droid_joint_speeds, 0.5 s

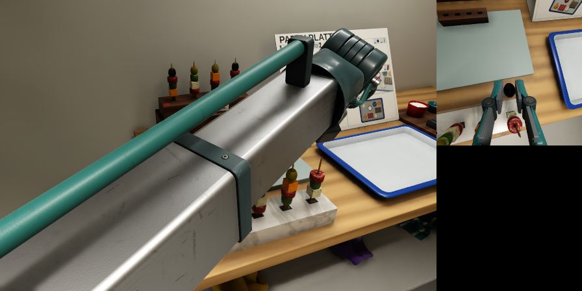R joints 64 99 141 140 23 -74 -58, 491 -703 140, 52 -21 -83, -16 -98 14, 19. Torso joints 579. Base. Camera 70 -347 442, 79 -34 -52, -38 -92 3

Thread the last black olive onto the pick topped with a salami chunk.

[0.20, -0.08, -0.033, -0.033, 0.79, 0.20, -0.35, 0.85, 0.000, 0.000, 0.000, 0.000]
